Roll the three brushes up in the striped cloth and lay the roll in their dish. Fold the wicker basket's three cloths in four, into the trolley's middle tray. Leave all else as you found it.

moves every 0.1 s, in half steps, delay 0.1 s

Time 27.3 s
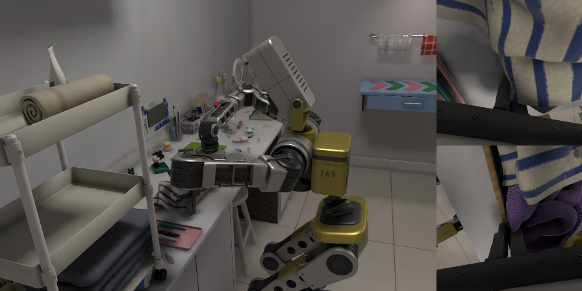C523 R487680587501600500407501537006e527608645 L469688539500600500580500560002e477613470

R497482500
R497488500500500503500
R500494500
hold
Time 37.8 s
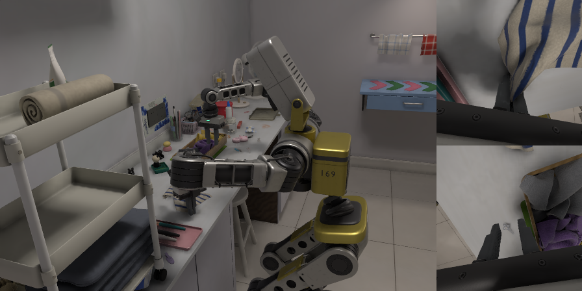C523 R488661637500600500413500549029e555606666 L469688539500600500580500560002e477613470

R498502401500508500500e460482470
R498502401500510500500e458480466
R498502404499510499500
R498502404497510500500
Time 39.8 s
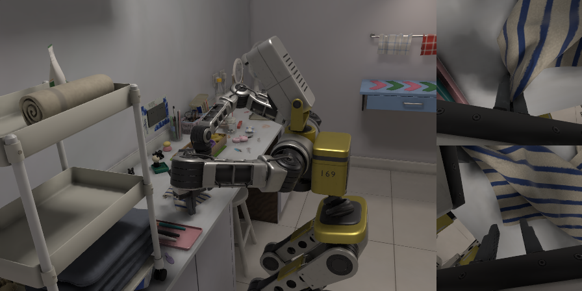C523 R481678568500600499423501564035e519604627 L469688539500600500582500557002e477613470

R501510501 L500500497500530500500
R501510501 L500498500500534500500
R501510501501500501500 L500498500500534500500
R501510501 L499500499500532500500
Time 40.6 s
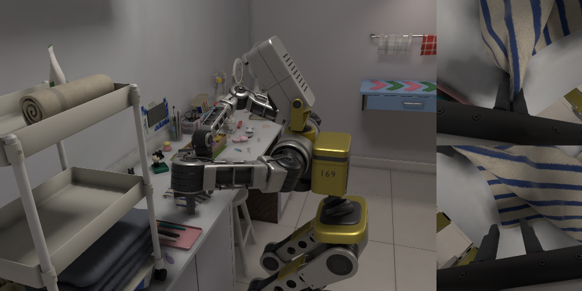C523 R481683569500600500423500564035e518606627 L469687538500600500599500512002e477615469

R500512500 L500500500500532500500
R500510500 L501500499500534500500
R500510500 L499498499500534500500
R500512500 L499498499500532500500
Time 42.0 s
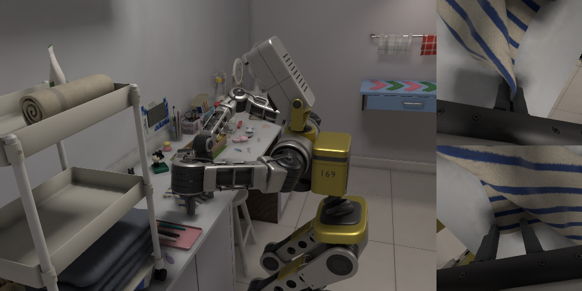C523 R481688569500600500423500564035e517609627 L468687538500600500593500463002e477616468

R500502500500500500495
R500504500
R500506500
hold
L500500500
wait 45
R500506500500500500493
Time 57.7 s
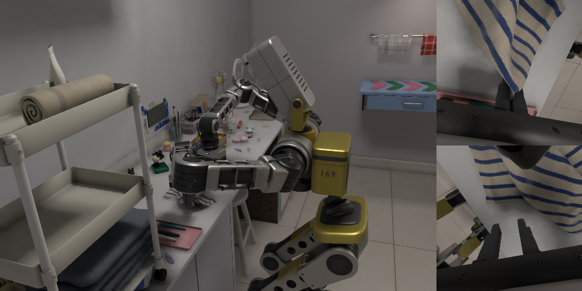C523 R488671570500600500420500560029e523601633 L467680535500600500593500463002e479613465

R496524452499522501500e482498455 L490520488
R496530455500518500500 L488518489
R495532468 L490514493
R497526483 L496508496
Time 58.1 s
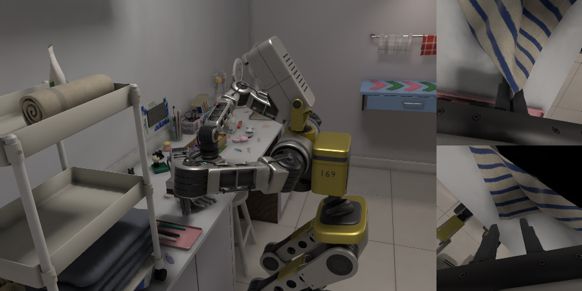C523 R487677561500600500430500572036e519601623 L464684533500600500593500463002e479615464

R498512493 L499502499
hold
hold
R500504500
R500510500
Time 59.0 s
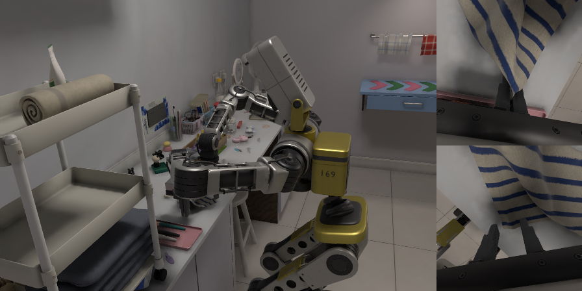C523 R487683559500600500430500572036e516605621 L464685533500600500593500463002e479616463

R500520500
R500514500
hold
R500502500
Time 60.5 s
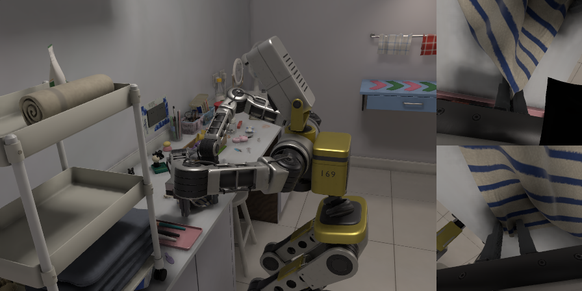C523 R487688559500600500430499572024e515607620 L464685533500600500593500463002e479616463

hold
R500504500499500499495
R500504500
R500504500
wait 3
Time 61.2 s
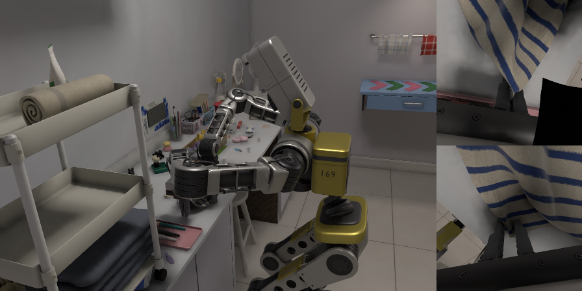C523 R487688559500600500430500572019e515608620 L464685533500600500593500463002e479616463

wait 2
R500504500500500500494
hold
R500504500
hold
R500504500500500500494
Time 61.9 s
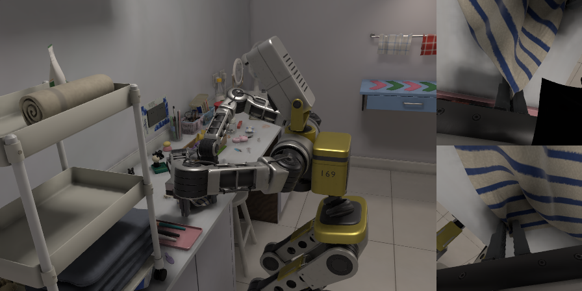C523 R487688559500600500430500572013e515608620 L464685533500600500593500463002e479616463

R499504501500500500494
R499504501500500500495
hold
R500504503
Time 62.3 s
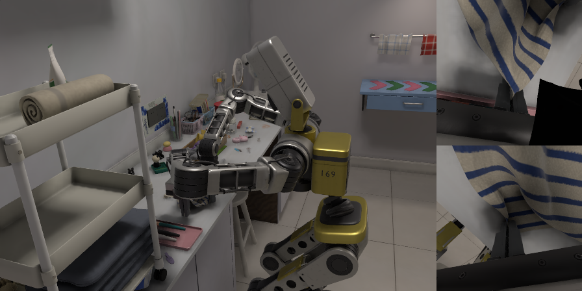C523 R487688559500600500430500572002e515608620 L464685533500600500593500463002e479616463

hold
hold
hold
R499494504500496500500 L501492501
R499484510500490500500 L506480506
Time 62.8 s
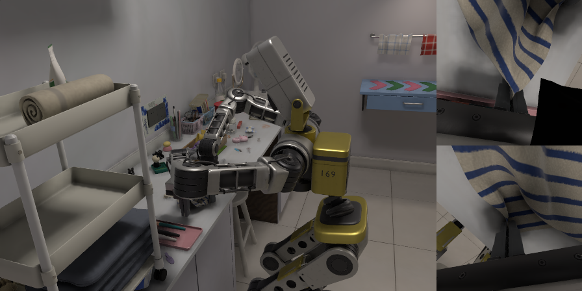C523 R487688559500600500430500572002e515608620 L464685533500600500593500463002e479616463

R499472513499486499500 L512466508
R499462516500482500500 L513458510499500501500
R498458517500478500500 L513456510e503474508
R498458517500478500500 L513456510499500501500e504472507
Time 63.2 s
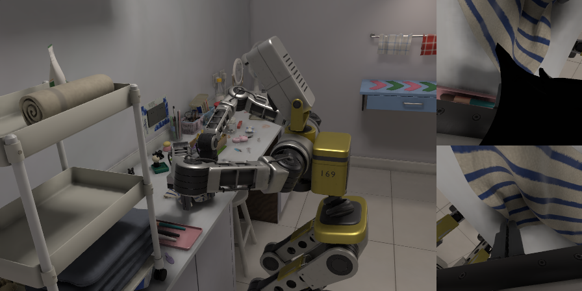C523 R486682562500600500423500564002e517606624 L466678534500600500593500463002e480613464

R496460516500480500500 L513454507496500502500
R498460517500480500500 L511454505493500502500
R496454518497478500500 L509454503492500503500
R499448518496480502500e519480521 L507452501490500504500
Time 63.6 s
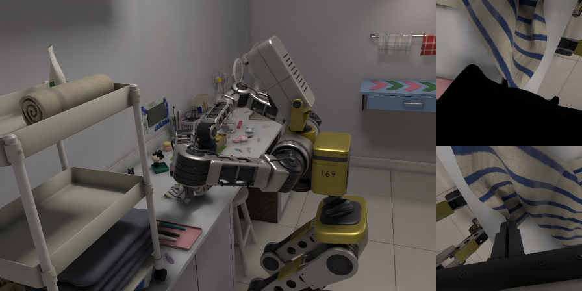C523 R486673566500600500414500551002e520603628 L469668536498600497593500463002e480607466

R500444517494484503500e522476521 L508452500489500506500
R503442514493486504500 L508454500487500505500
R506442511490492504500 L506454500487500505500
R507442510487496505500 L507452498489500503500
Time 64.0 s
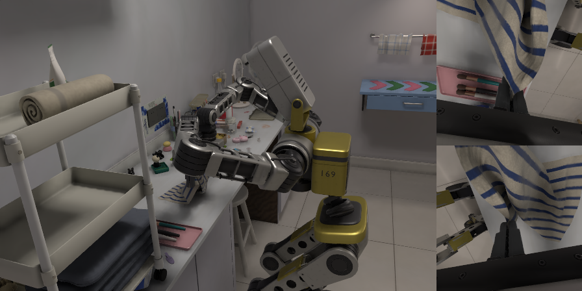C523 R486661569498600495408500539002e524599633 L471657536495599488593501463002e481601470

R509442508487498505500 L508452500489500503500e509466520
R509442505486500506500 L507452501487500505500
R507442507486500506500 L507452498487500505500
R507440507485500505500 L507452498489502506500e517464519
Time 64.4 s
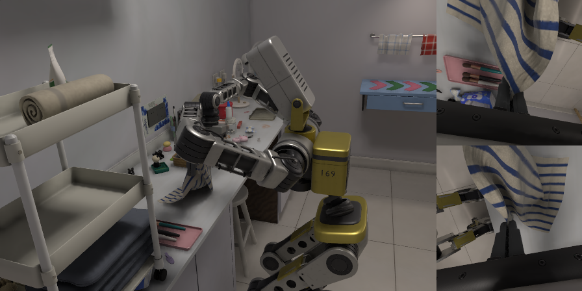C523 R487648571494599485407500537002e530596640 L472647536492598479593500463002e483594475

R507440507485500505500e527488521 L507454498489502506500e527452521
R510440507486500506500 L508452500487500505500e532450522
R509440505486500506500 L507452498487500505500e533452523
R507440507486500506500 L507452498487500505500e534454522
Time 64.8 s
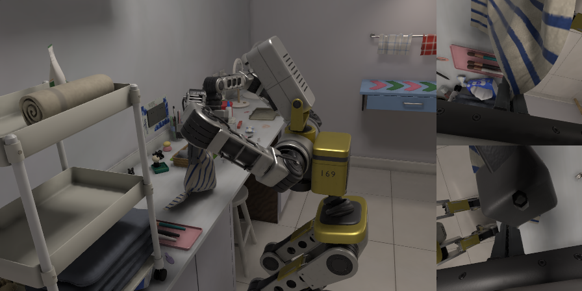C523 R489634573490596474407500537002e536594645 L474636536488595471593501463002e488585480

R507440507486500506500 L507452498487500505500e536456523
R509440508486500506500 L507452501489500506500e539458523
R509440508486500506500 L508452500489500506500e539462523
R509442505486500506500 L507452498490500504500e530472521
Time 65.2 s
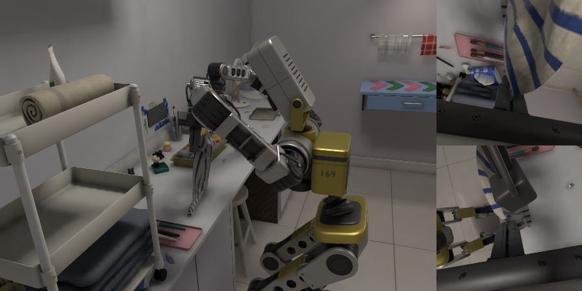C523 R491621575485592464407500537002e541592649 L475625535484591462593501463002e496575485

R507454504487500505500 L504460498492500503500
R504468504492500503500 L503474500493500502500
R501484501 L501488501496500502500
R500494500
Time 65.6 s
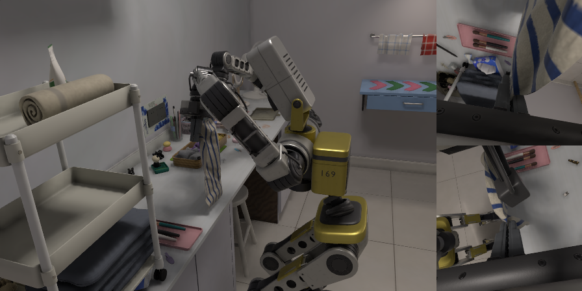C523 R493610576482588456407500538002e544592651 L477617535482588456593500463002e500571489

L500500500
hold
hold
hold
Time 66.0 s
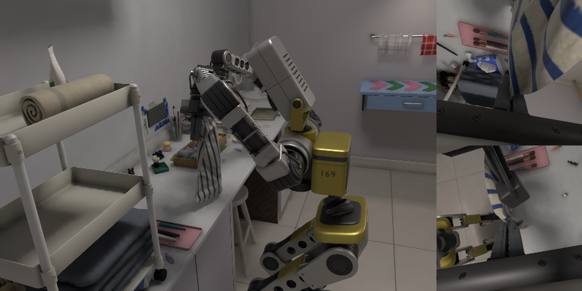C523 R493609576482588456407500538002e544591651 L477616535482588456593501463002e501571489

hold
hold
hold
hold
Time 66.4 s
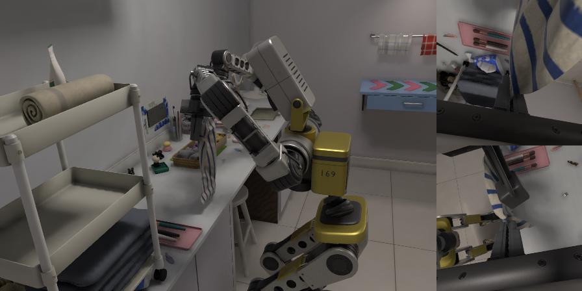C523 R493610576482588456407500538002e544591651 L477616535482588456593501463002e501571489

hold
hold
hold
hold
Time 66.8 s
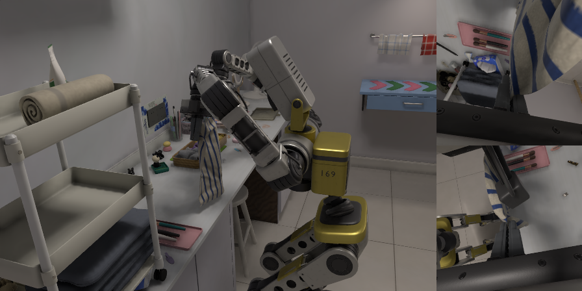C523 R493610576482588456407500538002e544591651 L477616535482588456593501463002e501571489

hold
hold
hold
hold
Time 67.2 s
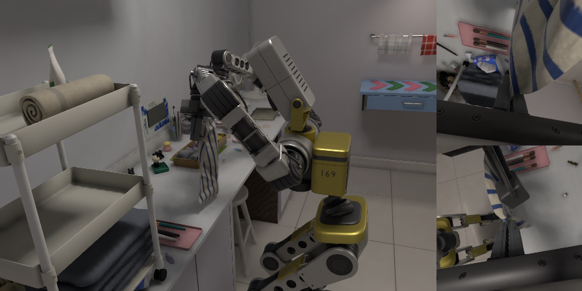C523 R493610576482588456407500538002e544591651 L477616535482588456593501463002e501571489

hold
hold
hold
hold
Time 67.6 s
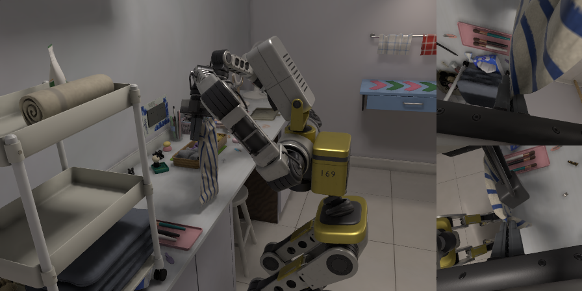C523 R493610576482588456407500538002e544591651 L477616535482588456593501463002e501571489

hold
hold
hold
hold
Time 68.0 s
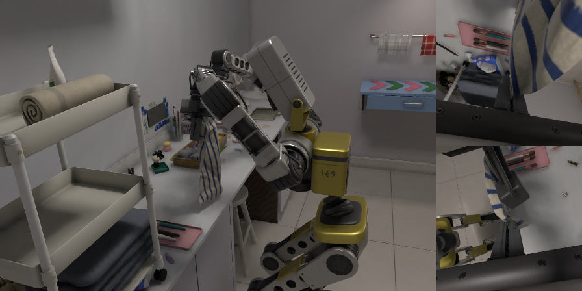C523 R493610576482588456407500538002e544591651 L477616535482588456593501463002e501571489

hold
hold
hold
hold
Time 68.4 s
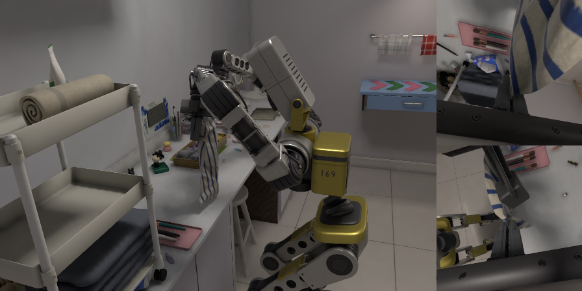C523 R493610576482588456407500538002e544591651 L477616535482588456593501463002e501571489

hold
hold
hold
hold
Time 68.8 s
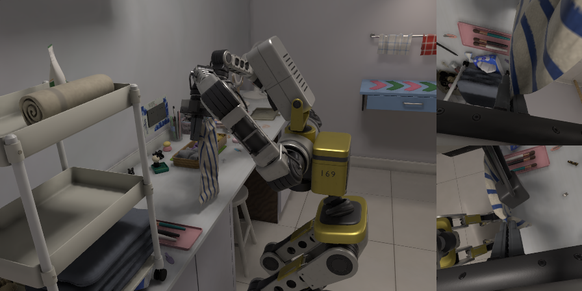C523 R493610576482588456407500538002e544591651 L477616535482588456593501463002e501571489

hold
hold
hold
hold
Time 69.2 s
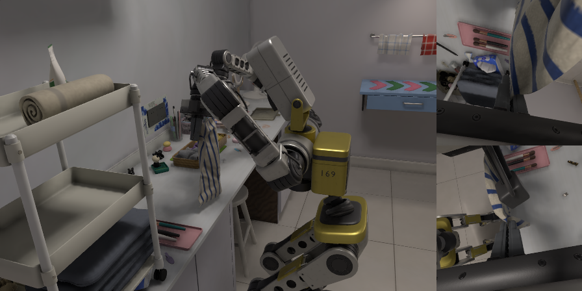C523 R493610576482588456407500538002e544591651 L477616535482588456593501463002e501571489

R502500504
R503500508
R504500510
R503500508
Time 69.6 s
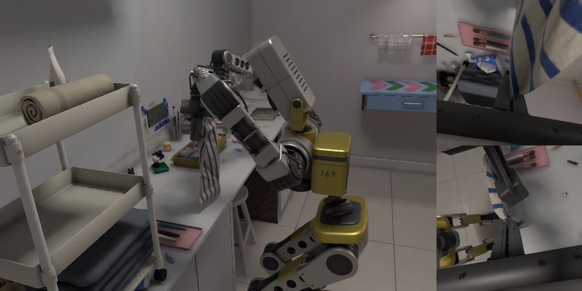C523 R493610577482588456407500538002e545592651 L477616535482588456593501463002e501571489

R503500508
R503500508
R503500508
R503500508
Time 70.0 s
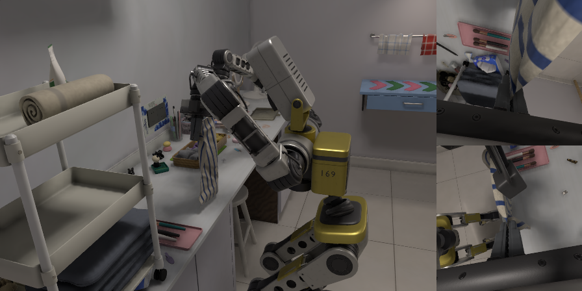C523 R494610579482588456407500538002e546592653 L477616535482588456593501463002e501571489

R503500508
R506500508
R506500508
R503500508
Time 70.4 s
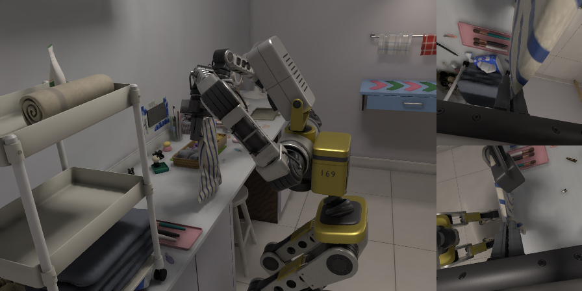C523 R494610580482588455407500538002e547593654 L477616535482588456593501463002e501571489

R503500511
R503500511
R498500496 L500500500
hold
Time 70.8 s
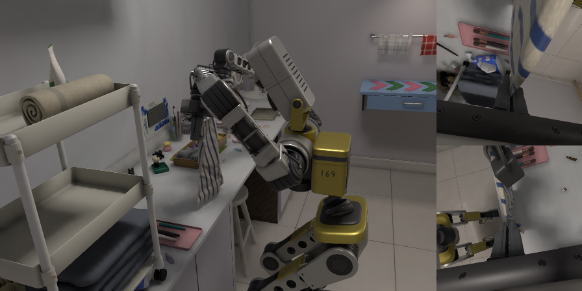C523 R495610582482588455407500538002e547594655 L477616536482588456593501463002e501571489

hold
hold
hold
hold
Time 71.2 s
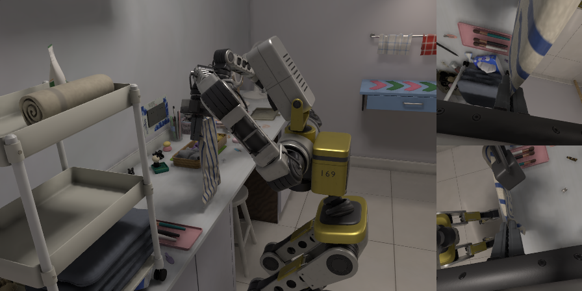C523 R495610581482588456407500538002e547593654 L477616536482588456593501463002e501571489

hold
hold
R507500498 L507500496
R517500494 L517500491
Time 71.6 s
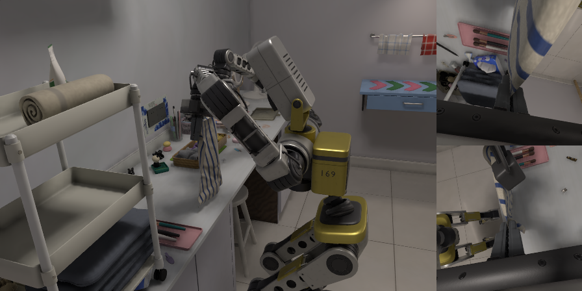C523 R495610581482588456407500538002e547593654 L477616536482588456593501463002e501571489

R527500489 L525500488
R532502487500498500500 L532502487
R536502485 L535502484
R536504485 L535504484
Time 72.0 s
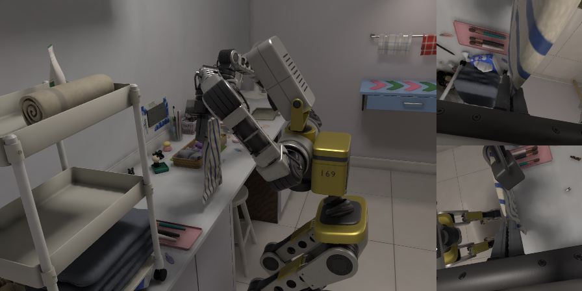C523 R500610579482588455407500537002e548593655 L482616533482588456593501463002e502570486

R535508486 L535508484e515494484
R532514487 L531516485e514494486
R522524491 L521524490500500497500
R511532494e509508511 L511532494
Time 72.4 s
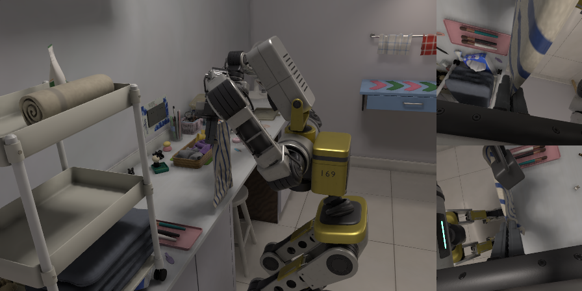C523 R508612575482588455407500537002e551593657 L490618530481588456593501463002e505569482

R504530498e507508510 L504530498
R501522501e504508507 L500522500500500500500
R493518504 L493518502
R483520509 L483518506
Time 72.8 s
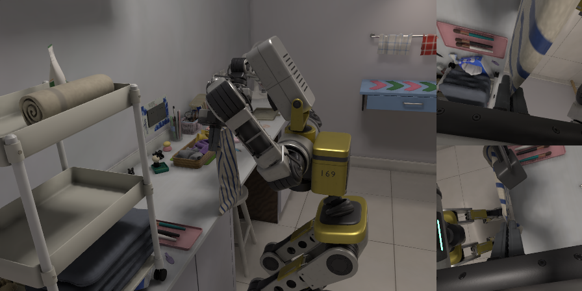C523 R509618575482588455407500537002e552594658 L491624529482588455593500463002e504570482

R472526512 L473524511
R465530514 L466530515
R464532515 L462532514
R464534515 L462532514e481510517
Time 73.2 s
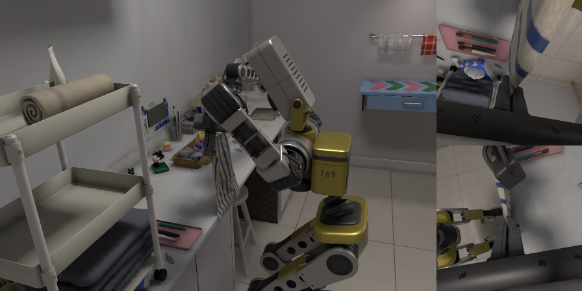C523 R504623577482588455407500537002e550598659 L486629532483588455593500463002e500572485

R462534516 L464532515e482508519
R462534516 L464532515e481512520
R464534515 L464532515
R464534515 L464532515
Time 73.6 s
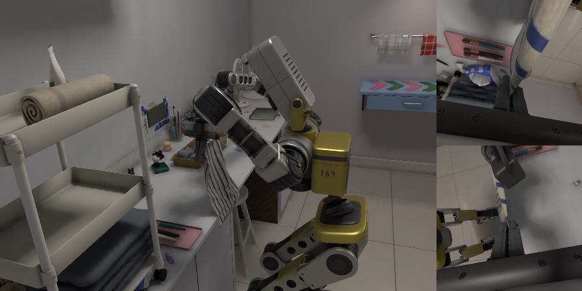C523 R495631580482588455407500537002e547602660 L478637535483588455593500463002e495574489

R464534515 L464532515
R462534514 L462534514
R462534516e490514499 L464532512
R462534516e490514499 L465532514
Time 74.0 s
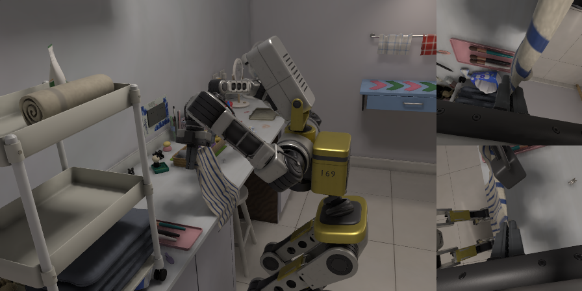C523 R487639583482588455407500537002e544607660 L470644538483588455593500463002e490579493

R464534515e486520497 L464532515
R464536515500500500500e484520496 L464532515
R464534515e487516496 L464532515
R464534515 L464532515
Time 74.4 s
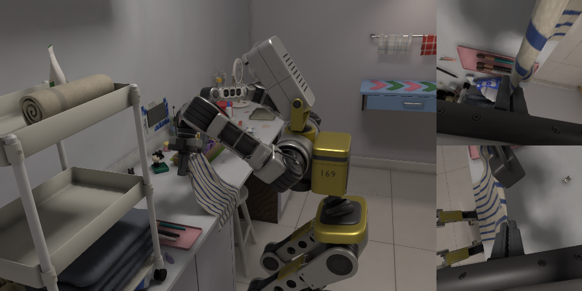C523 R479647586483588455407500537002e541611659 L462651541483588455593499463002e486583498

R464536515 L464532515
R465536514 L464532515
R465534514 L464532515e488520524
R464534515 L464532515e489520526
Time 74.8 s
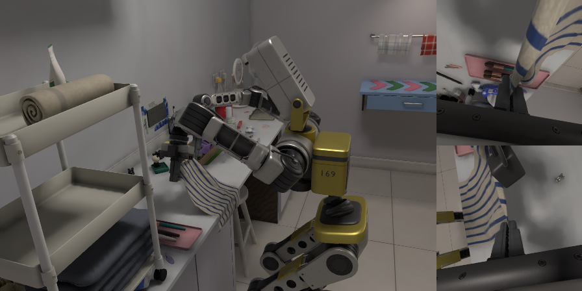C523 R471655590483588455407500537002e537615658 L454658545483588455593499463002e482589503

R462536514 L464532515
R462536514 L464532515e482536519
R465536514 L464532515e481542515
R465536514 L465532514e483540517
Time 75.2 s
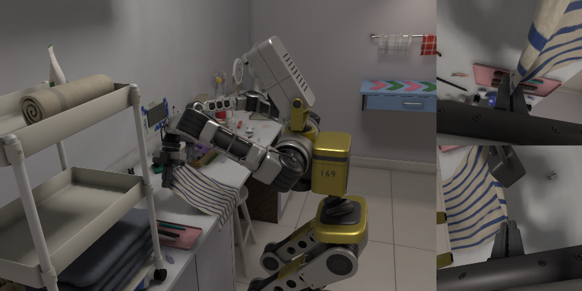C523 R462663593483588455407501537002e533620655 L445665548483588455593499463002e479595508

R465536514 L465532514
R465536514 L464532515
R465536514 L464532515
R465536514 L464532515
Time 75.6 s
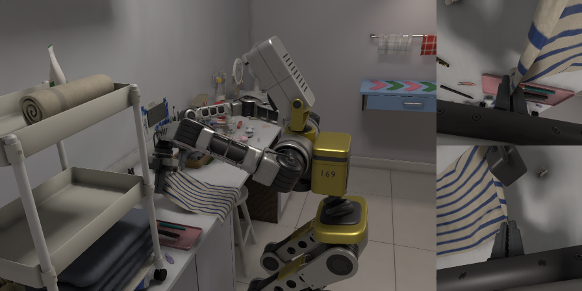C523 R455671596483588455407500537002e529625652 L437673551483588455593499463002e476603513

R465536514 L464532515
R465536514e480516475 L464532515e493546524
R464536512e481514474 L464532515
R465536514 L465532514
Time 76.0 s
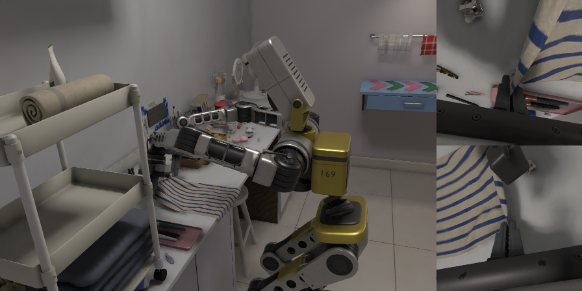C523 R447679599483588455407500537002e524629647 L429680554483588455593499463002e475612519

R472528512 L471526513
R480518506 L479518510
R489508503 L490508504
R496504502
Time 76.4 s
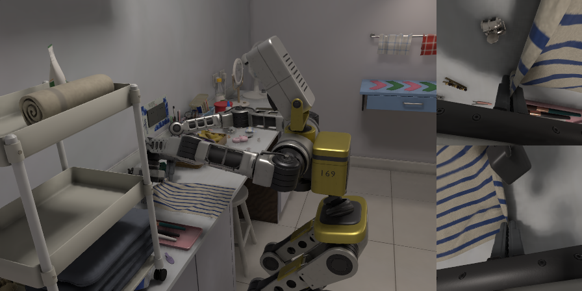C523 R440685601483588455407500537002e520633641 L423686557483588455593499463002e476621526

L500500500
hold
R501500501
R503500506 L503500506
R505500513 L503500511
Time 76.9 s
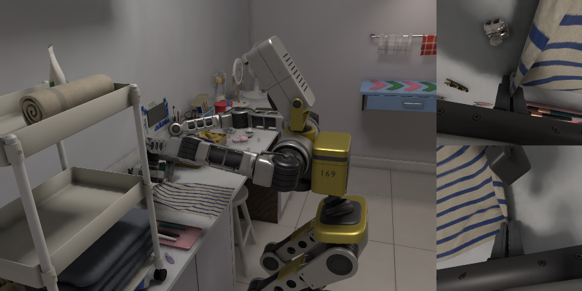C523 R440685601482588455407500537002e520633641 L423686557483588456593500463002e476621526

R506502517 L503502514
R506502517 L506502514
R506502514 L506500514
R506502514500500500524 L503500511500500503524
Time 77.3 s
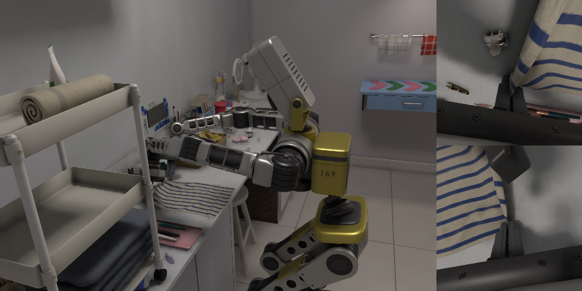C523 R441686604482588455407500537002e521633643 L424686560483588455593499463002e477622529

L502500507
hold
hold
hold
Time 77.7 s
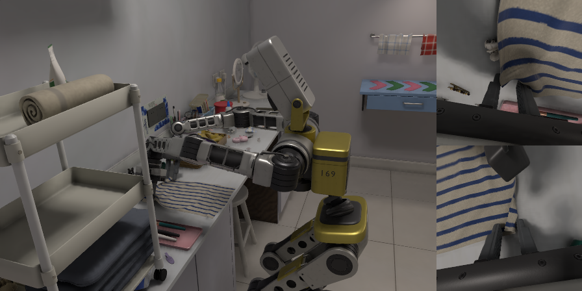C523 R442686606482588455407500537026e522634644 L424686562482588455593501463026e477623530

hold
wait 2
R502490504 L502482507
R502478507 L503462511
R503466511 L506438514501496499500
